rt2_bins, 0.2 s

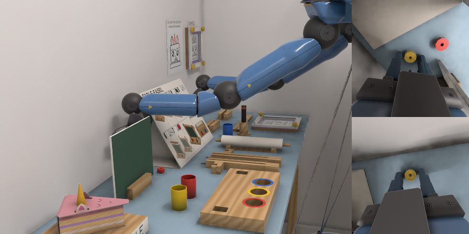R 751 -17 23, 35 9 -93, 26 -97 0, 39. L 588 552 21, -4 -8 -100, -91 41 0, 39. Base. Camera -300 1644 505, 55 -81 -22, -83 -55 -3

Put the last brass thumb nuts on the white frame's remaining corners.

0 129 129 125 128 128 128 254 128 128 124 128 128 128 254 128 128 128
